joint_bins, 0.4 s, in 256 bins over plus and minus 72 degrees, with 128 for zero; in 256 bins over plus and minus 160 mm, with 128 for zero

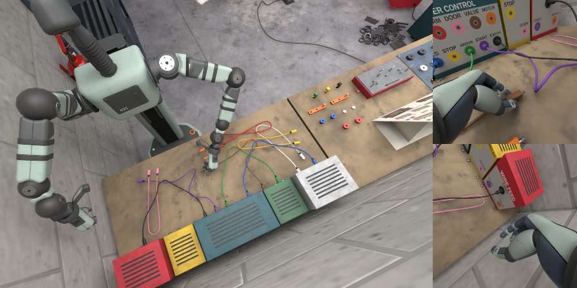R joints 147 -15 -31 100 -32 -36 -3, 493 -282 316, -40 -20 -89, 90 8 -43, 12, tips 12 22 104, 13 56 105, 5 37 63, -8 34 56. L joints 58 64 74 107 -3 10 -66, 439 169 21, -3 -59 -81, -99 10 -4, 4, tips 13 -26 105, 13 -49 105, 5 -37 61, -8 -34 54. Torso joints 793. Base. Camera 732 197 1092, -35 8 -93, 41 91 -8

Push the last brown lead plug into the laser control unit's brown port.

128 128 128 128 128 128 128 40 128 128 128 128 128 128 128 128 128 128 128 128 132 132 129 133 133 129 130 0 127 138 133 126 119 133 128 128 126 128 128 126 128 128 128 128
